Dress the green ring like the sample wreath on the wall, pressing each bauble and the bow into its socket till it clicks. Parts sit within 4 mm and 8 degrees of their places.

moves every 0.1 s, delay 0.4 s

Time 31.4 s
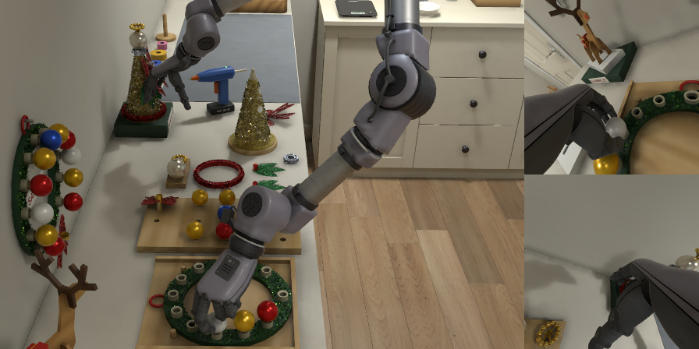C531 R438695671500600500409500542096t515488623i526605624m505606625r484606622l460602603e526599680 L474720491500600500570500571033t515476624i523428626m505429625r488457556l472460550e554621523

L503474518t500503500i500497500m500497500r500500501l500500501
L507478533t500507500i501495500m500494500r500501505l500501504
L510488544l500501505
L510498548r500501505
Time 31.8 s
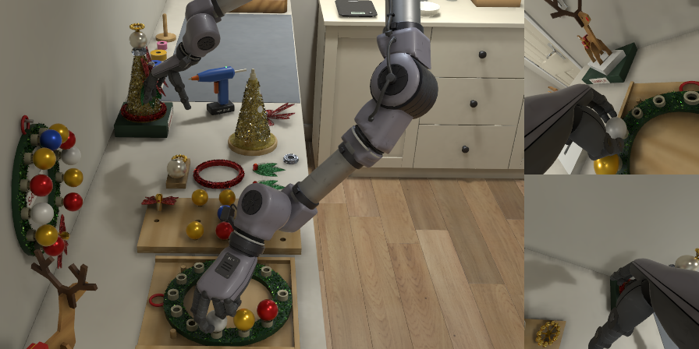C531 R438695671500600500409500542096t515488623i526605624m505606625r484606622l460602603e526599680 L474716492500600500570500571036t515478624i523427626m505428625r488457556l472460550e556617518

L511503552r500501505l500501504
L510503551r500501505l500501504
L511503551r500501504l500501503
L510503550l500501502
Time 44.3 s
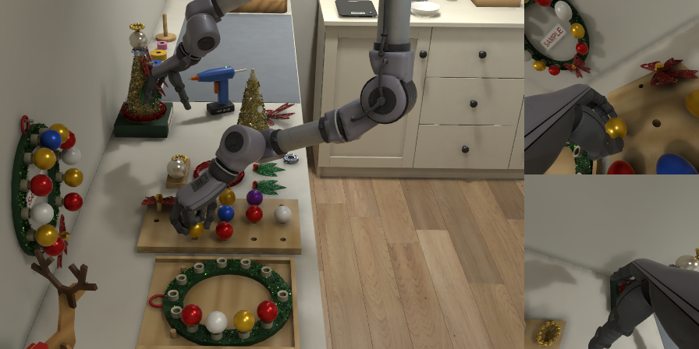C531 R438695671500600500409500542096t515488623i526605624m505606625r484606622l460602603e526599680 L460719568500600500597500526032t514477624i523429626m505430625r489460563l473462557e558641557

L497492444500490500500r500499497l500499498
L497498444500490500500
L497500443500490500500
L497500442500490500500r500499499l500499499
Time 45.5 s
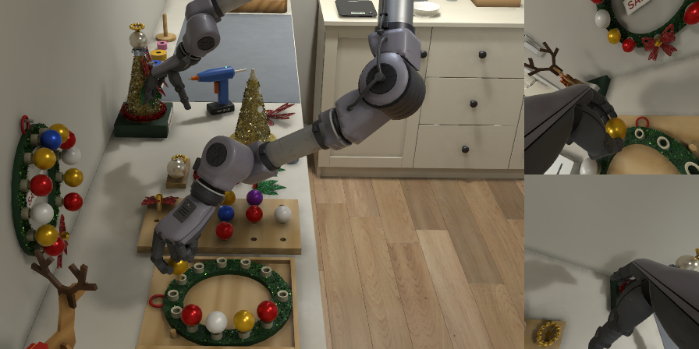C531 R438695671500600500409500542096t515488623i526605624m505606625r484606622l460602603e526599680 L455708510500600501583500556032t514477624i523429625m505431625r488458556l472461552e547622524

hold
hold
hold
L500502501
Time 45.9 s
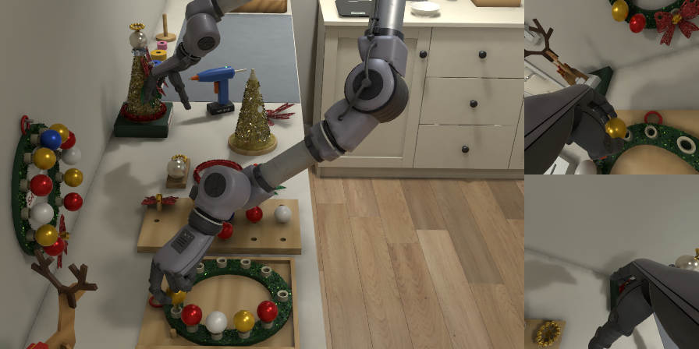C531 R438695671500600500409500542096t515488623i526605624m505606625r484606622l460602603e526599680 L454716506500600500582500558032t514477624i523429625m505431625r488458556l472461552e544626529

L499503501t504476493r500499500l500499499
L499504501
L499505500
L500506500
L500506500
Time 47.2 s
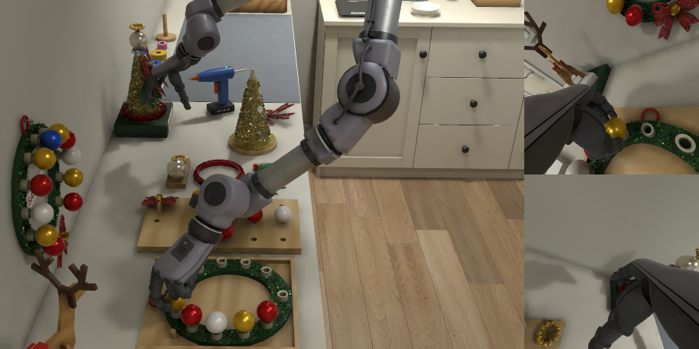C531 R438694671500600500409500542096t515488623i526605624m505606625r484606622l460602603e526599680 L454720506500600500582500558032t515478624i523430625m505431625r488457556l472460551e542628533

hold
hold
hold
L500499501
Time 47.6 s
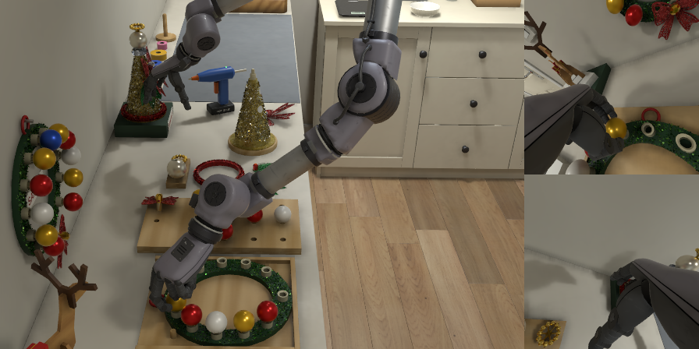C531 R438695671500600500409500542096t515488623i526605624m505606625r484606622l460602603e526599680 L454720506500600500582500558032t515478624i523430625m505431625r488457556l472460551e542628533

L500498501
Lm500512496
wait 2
L500501500t501488498i499507499m500506498
Lt500499500i500500501m500499500
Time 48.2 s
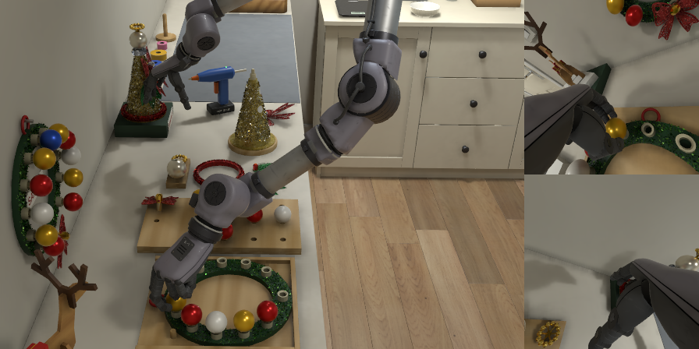C531 R438695671500600500409500542096t515488623i526605624m505606625r484606622l460602603e526599680 L454720506500600500582500558032t515477624i523430625m505431625r488457556l472460551e542628533

L500500501t500501500i500499500
L501496501m500499500
L501486501t500501500i500500499
L501476505i500500499m500499500
L505475520500501500500t500504500i500495500m500495500r500501502l500501502
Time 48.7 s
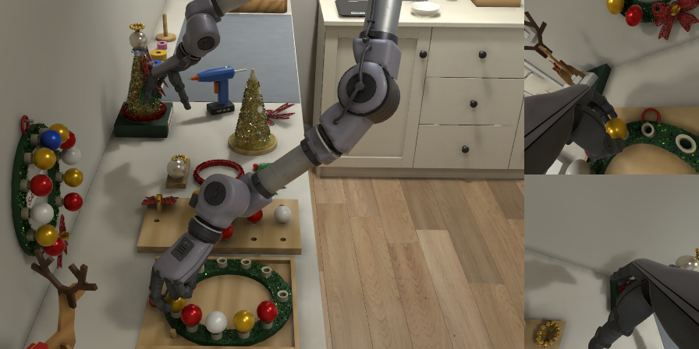C531 R438694671500600500409500542096t515488623i526605624m505606625r484606622l460602603e526599680 L454720506500600500582500558035t514479624i523428626m505429625r488457556l472460551e542628533

L509479536500503500500t500506500i501493500m500493500r500501505l501502505
L512490547500505500500r500501505l501503505
L513498550501507500500m500497500r500501505l500502505
L513502552501507500500t501501500r500501505l500501504
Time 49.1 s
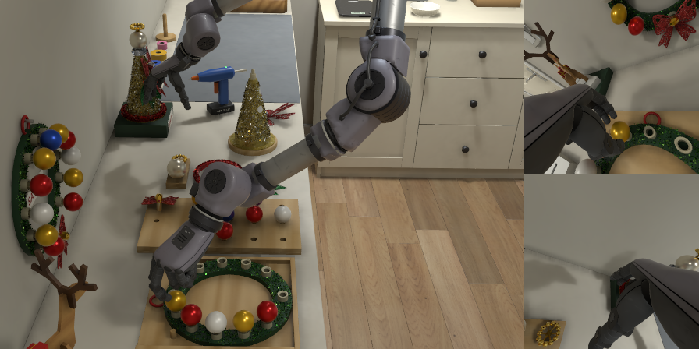C531 R438694671500600500409500542096t515488623i526605624m505606625r484606622l460602603e526599680 L455712509500600500582500557038t514480624i523427625m505427625r488457556l472460551e547624526

L513503552500508500500r500501504l500500503
L513503553500508500500r500501503
L513503553501508499500
L513503552501508499500
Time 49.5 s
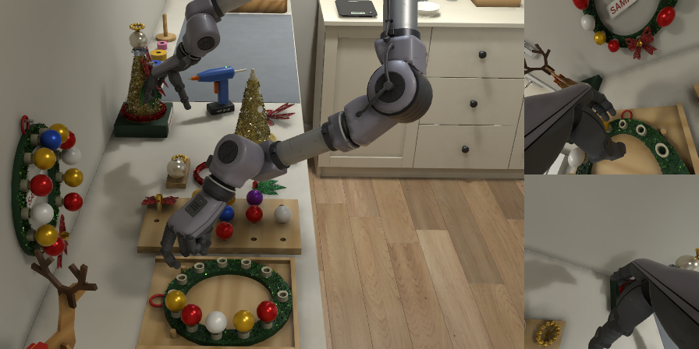C531 R438695671500600500409500542096t515488623i526605624m505606625r484606622l460602603e526599680 L461709530500600500587500550049t515485624i523421625m505422625r489459563l473463557e556627529

L512503552500508500500
L513503553500508500500
L513503552501508500500
L512502548501507500500
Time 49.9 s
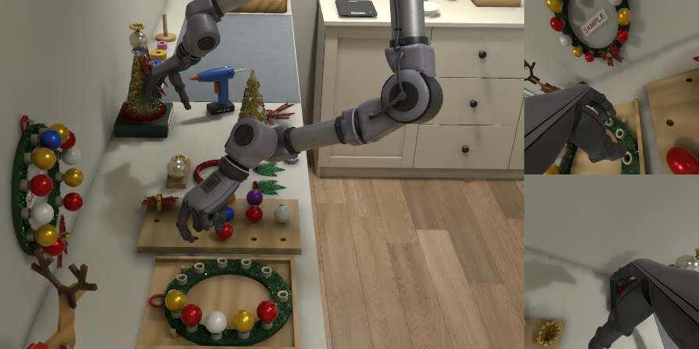C531 R438694671500600500409500542096t515488623i526605624m505606625r484606622l460602603e526599680 L468710552500600500592500540049t515485624i523421625m505422625r489460566l473463559e565634542

L511502545500505500500
L509501536500503500500
L506501525
L503501511
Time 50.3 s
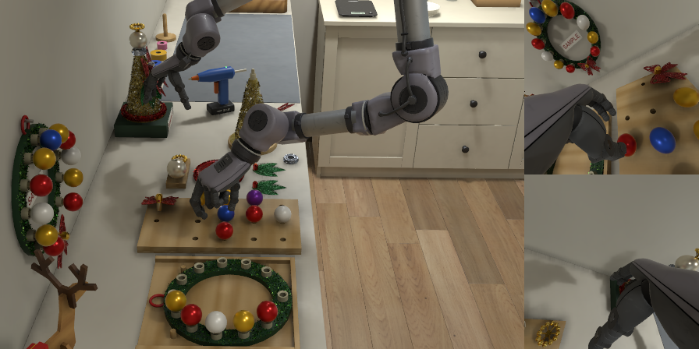C531 R438695671500600500409500542096t515488623i526605624m505606625r484606622l460602603e526599680 L474711573500600500596500529049t515485624i523421625m505422625r489460566l473463559e573640559

L501501504
hold
hold
L500507499
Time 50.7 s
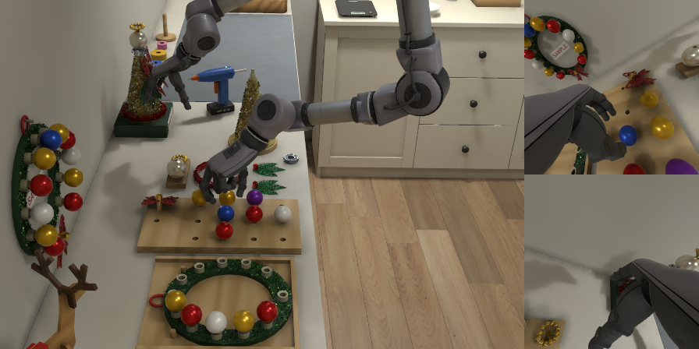C531 R438695671500600500409500542096t515488623i526605624m505606625r484606622l460602603e526599680 L477712585500600499596500527049t515485624i523421625m505422625r489460566l473463559e576641569

L500514498
L500521499
L499523499t500498500i500502500m500502500
L500520500t500495500i500505500m500505500
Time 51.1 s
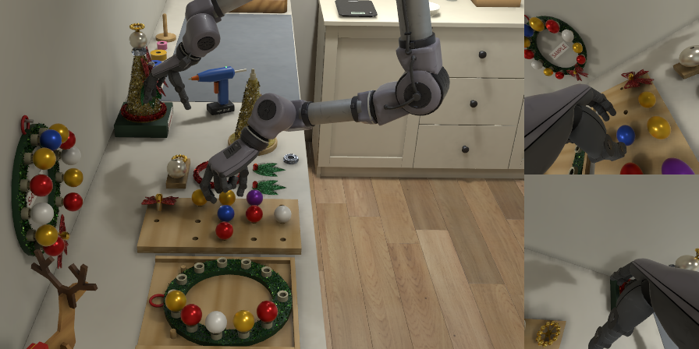C531 R438694671500600500409500542096t515488623i526605624m505606625r484606622l460602603e526599680 L477713585500600500596500527049t515485624i523421625m505422625r489460566l473463559e576641569

L500514500t500491500i499508500m500509500
Lt500489500i499510500m500505500
L500502500t500496500i500505500m500505500
Lt500497499i500501499m500502499
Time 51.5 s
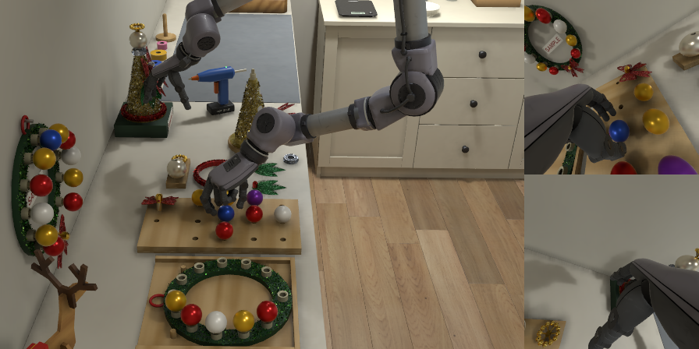C531 R438694671500600500409500542096t515488623i526605624m505606625r484606622l460602603e526599680 L477722584500600500596500527045t515484624i523423625m505424625r489460566l473463559e573642570

Lt501488497i500505499m500507498r500500498l500500499
L500499500t502478494i499510498m500510496r500500497l500500497
L499496500t502476493i499512497m500511496
L500487500t502476493i499513497m500513496r500500497
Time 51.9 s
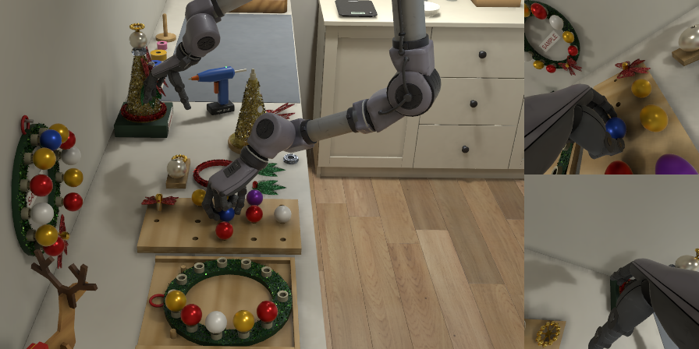C531 R438694671500600500409500542096t515488623i526605624m505606625r484606622l460602603e526599680 L477724584500600500596500527036t515479625i523428625m505429626r489460566l473463559e572642570

L500477498r500500497l500500498
L497466491l500500498
L493461481m500512496r500500497l500500498
L488466467500498500500l500499498
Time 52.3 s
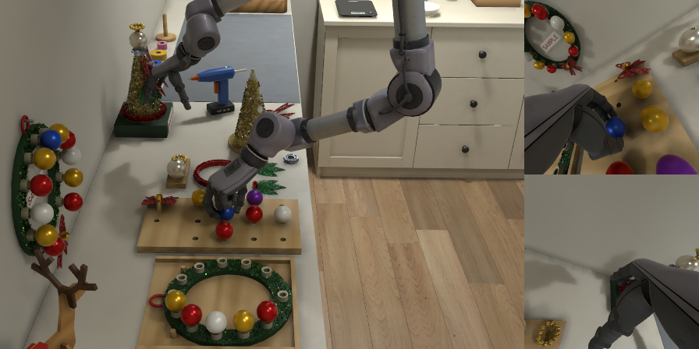C531 R438695671500600500409500542096t515488623i526605624m505606625r484606622l460602603e526599680 L477721584500600500596500527033t515477624i523429625m505430625r489460563l473463556e573642570

L486479456500496500500
L483490450500496500500r500499498l500499498
L483497449500496500500
L482499448500495500500
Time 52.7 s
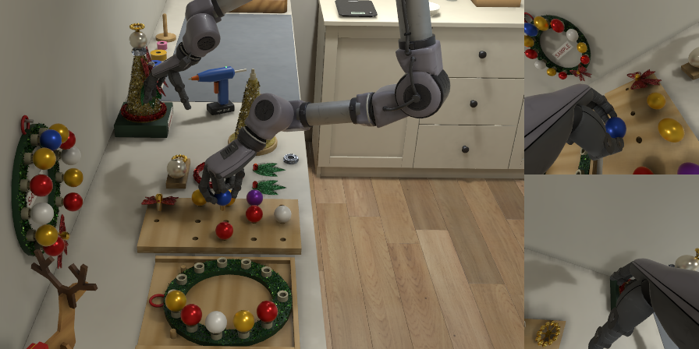C531 R438695671500600500409500542096t515488623i526605624m505606625r484606622l460602603e526599680 L474707577500600500596500528033t515477624i523429625m505430625r489460559l473462554e574640560

L482500449500495500500r500499499l500499499
L482500448499496500500
L482500446499496500500
L483501448500495500500
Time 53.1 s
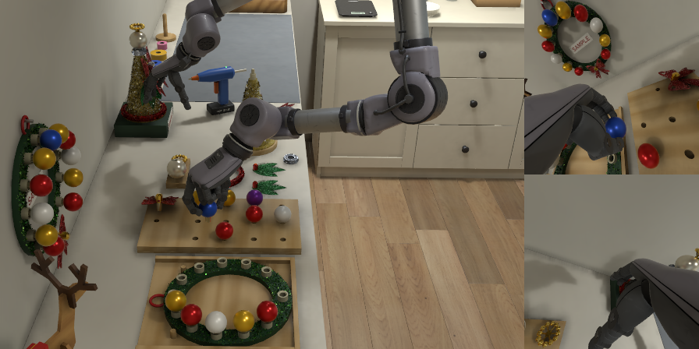C531 R438695671500600500409500542096t515488623i526605624m505606625r484606622l460602603e526599680 L466704555500600501594500534033t515477624i523429625m505430625r488459557l473461552e565633540

L483504450500496500500
L485514455499497500500
L488524464
L494527480
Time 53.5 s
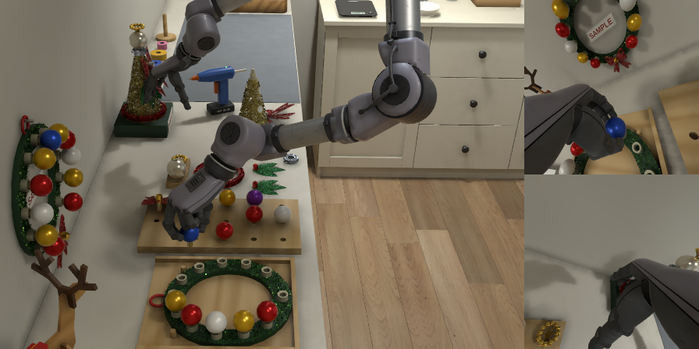C531 R438695671500600500409500542096t515488623i526605624m505606625r484606622l460602603e526599680 L458705534500600501592500540033t515477624i523429625m505430625r488458556l472461551e555625527

L497523493
L500514500
hold
hold
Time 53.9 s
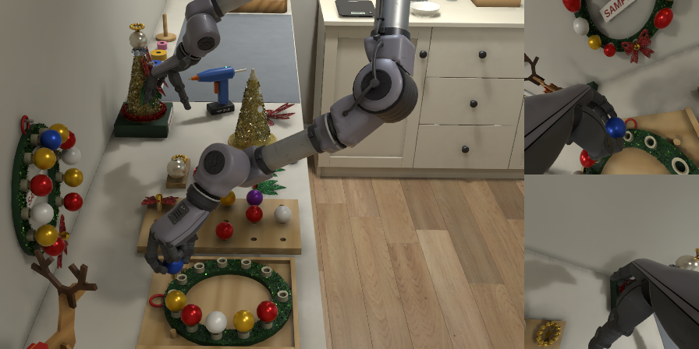C531 R438695671500600500409500542096t515488623i526605624m505606625r484606622l460602603e526599680 L452713518500600500591500542033t515477624i523429625m505430625r488458556l472461551e546626529

hold
hold
L500502500
L500503500
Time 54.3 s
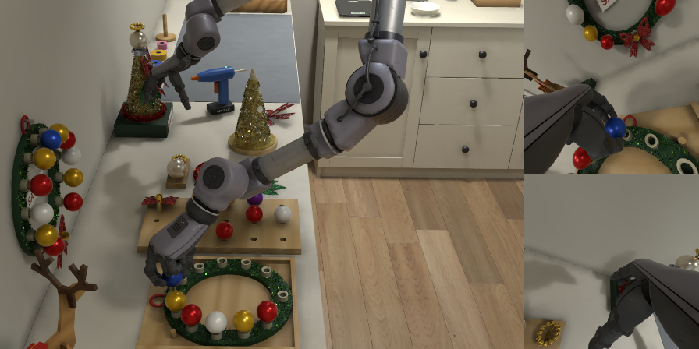C531 R438695671500600500409500542096t515488623i526605624m505606625r484606622l460602603e526599680 L452716518500600500591500542033t515477624i523429625m505430625r488458556l472461551e545628532

L499504501
L500505500
L500506500
L500506500t504477494r500499499l500499499
L500506500
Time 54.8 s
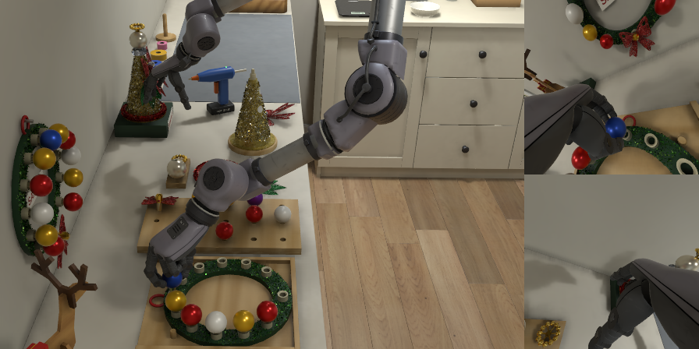C531 R438695671500600500409500542096t515488623i526605624m505606625r484606622l460602603e526599680 L452717518500600500591500542033t515477624i523429625m505430625r488458556l472461551e545629533

L500505500
L500506500
L499506501
L500507501t501476493
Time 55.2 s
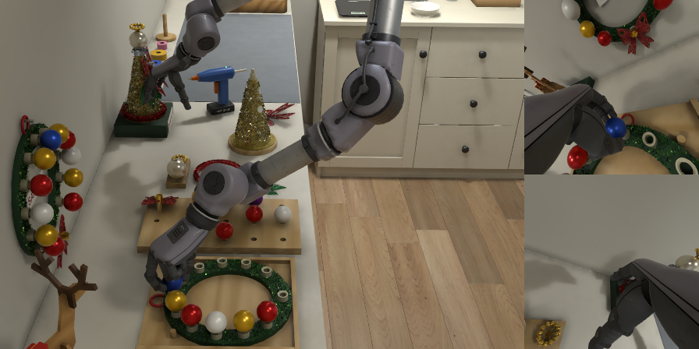C531 R438694671500600500409500542096t515488623i526605624m505606625r484606622l460602603e526599680 L452720518500600500591500542033t516477624i523429625m505431625r488457556l472460551e544630535

L501499501
hold
hold
hold
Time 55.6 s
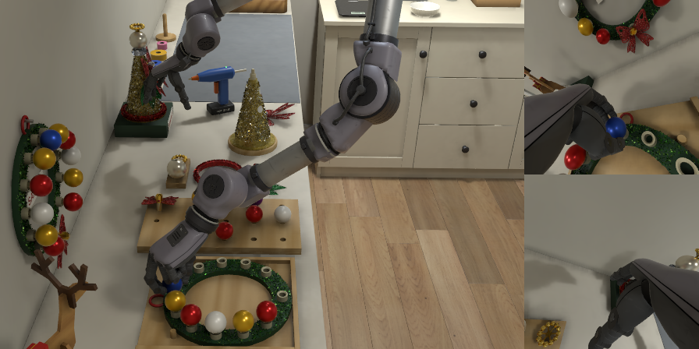C531 R438695671500600500409500542096t515488623i526605624m505606625r484606622l460602603e526599680 L451721518500600500591500542033t516478624i523430625m505432625r488457556l472460550e543631536

hold
hold
L500499500
L500498500
hold
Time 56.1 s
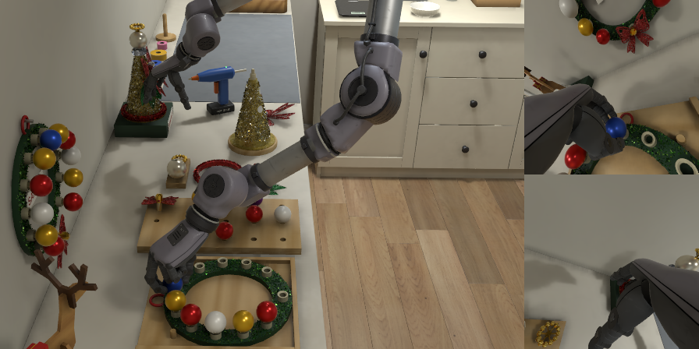C531 R438694671500600500409500542096t515488623i526605624m505606625r484606622l460602603e526599680 L452721518500600500591500542033t516478624i523429625m505431625r488457556l472460550e543630536

hold
L500499500
hold
Lt501481496i499509498m500508497
L500500500t500494499i500503499m500503499
L500501500t500501500i500499500m500499500
L500500500
L500496500t500501500i500499500m500499500
L500485501
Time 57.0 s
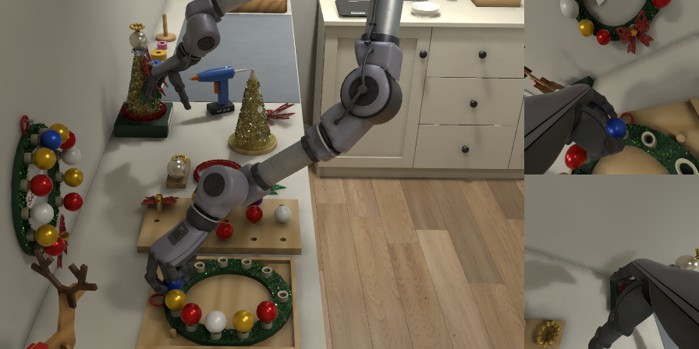C531 R438695671500600500409500542096t515488623i526605624m505606625r484606622l460602603e526599680 L452720518500600500591500542033t515478624i523429625m505431625r488457556l472460550e544630535

L500475506t500503500i500497500m500497500
L502474522500503500500t500506500i501494500m500493500r500501503l500501503
L504479539501506500500t500505500m500493500r500502506l501502505
L505489550500512500500i500497500r500502507l501503506
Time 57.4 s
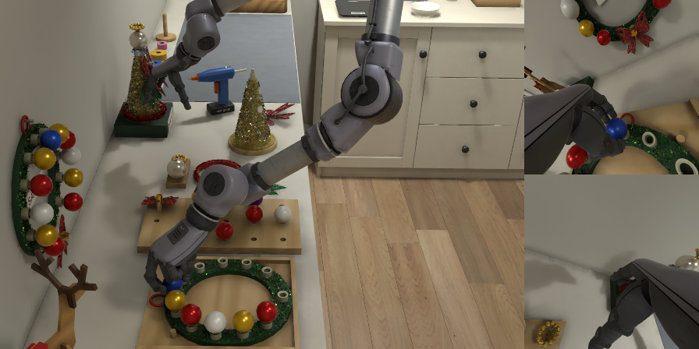C531 R438694671500600500409500542096t515488623i526605624m505606625r484606622l460602603e526599680 L452718519500600500591500542037t516480624i523427625m505429625r488457556l472460550e545629533

L504498552500517500500r500502506l500502505
L504502554501519500500r500501505l500501504
L504502554501519500500
L504503555500519500500l500500502
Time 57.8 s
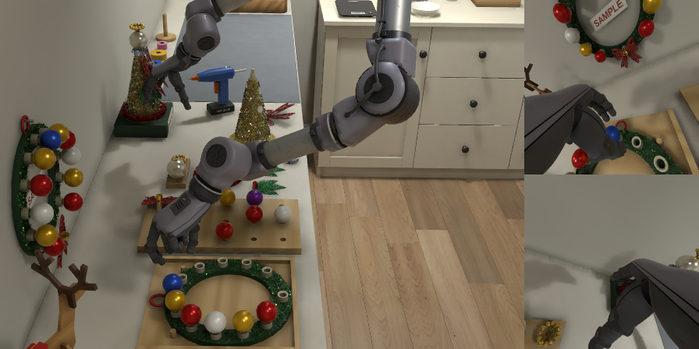C531 R438695671500600500409500542096t515488623i526605624m505606625r484606622l460602603e526599680 L453709533500600499594500533048t515485624i523422625m505422625r488459561l473462555e551628531

L504503554500519500500
L504502553501519499500
L504502554501519499500
L504502554500519500500
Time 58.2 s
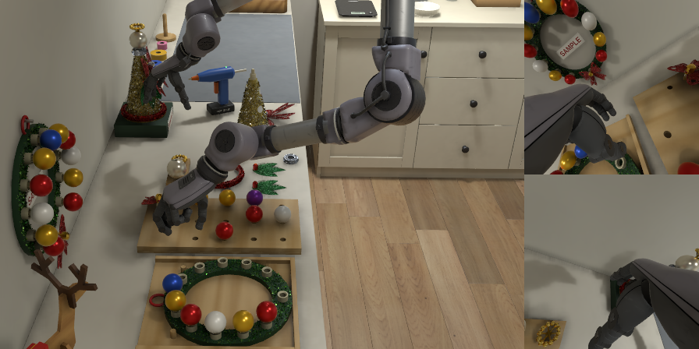C531 R438695671500600500409500542096t515488623i526605624m505606625r484606622l460602603e526599680 L456710556500600499600500506049t515485624i523422625m505422625r489460566l473463559e556634541

L504502555500519500500
L504502553500517500500
L504502548501514500500
L503502539501509500500
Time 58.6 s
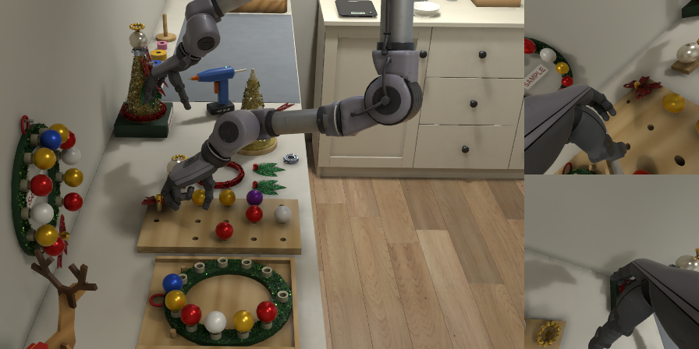C531 R438695671500600500409500542096t515488623i526605624m505606625r484606622l460602603e526599680 L459711579500600500598500478049t515485624i523422625m505422625r489460566l473463560e558640554

L502501527500504500500
L501500514
hold
hold
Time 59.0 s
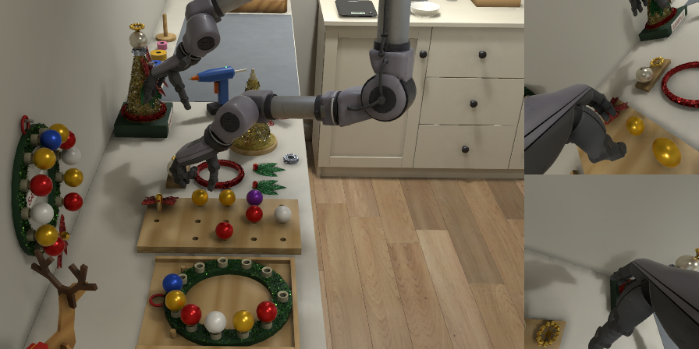C531 R438695671500600500409500542096t515488623i526605624m505606625r484606622l460602603e526599680 L461712599500600500591500459049t515485624i523422625m505422625r489460566l473463560e559643568

hold
hold
hold
hold
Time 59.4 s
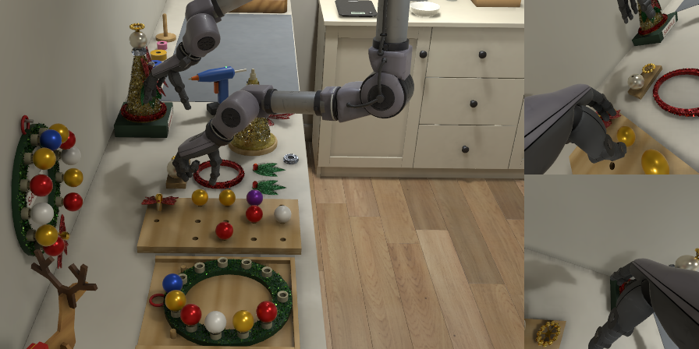C531 R438695671500600500409500542096t515488623i526605624m505606625r484606622l460602603e526599680 L461712602500600500591500458049t515485624i523422625m505422625r489460566l473463560e559644571

L500501499
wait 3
L500506500
L500514500
L500520500
L499522500t500498500i500502500m500502500
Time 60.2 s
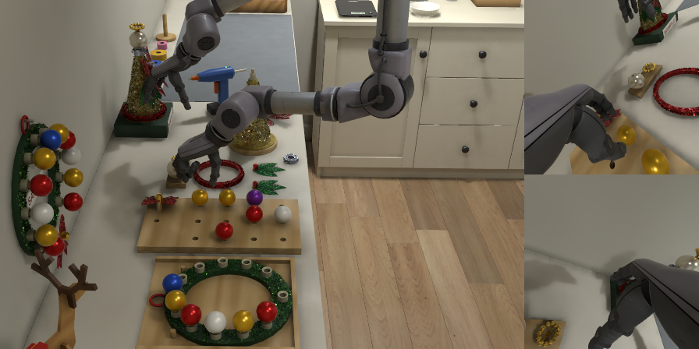C531 R438695671500600500409500542096t515488623i526605624m505606625r484606622l460602603e526599680 L461712602500600500591500458049t515485624i523422625m505422625r489460566l473463560e559644571

L499519500t500495500i500505500m500506500
L500515500t500491500i499508500m500509500
Lt500489500i499510500m500505500
L500502500t500496500i500505500m500505500
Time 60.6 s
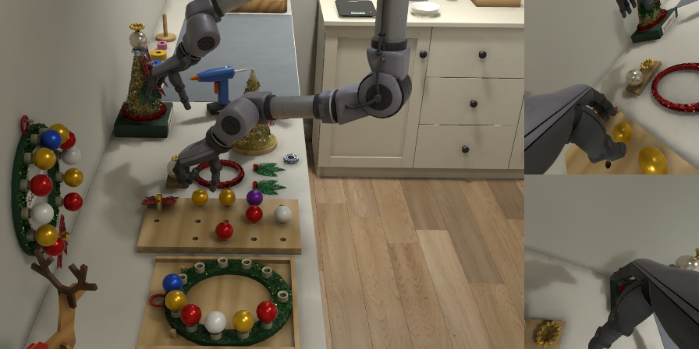C531 R438695671500600500409500542096t515488623i526605624m505606625r484606622l460602603e526599680 L461718602500600500591500458049t515485624i523422625m505422625r489460566l473463560e557644573

Li500501499m500503499
Lt501488497i500505498m500507497r500500498l500499498
L500499500t502478494i499510498m500510496r500500497l500500497
L500496500t502475493i499511498m500510496
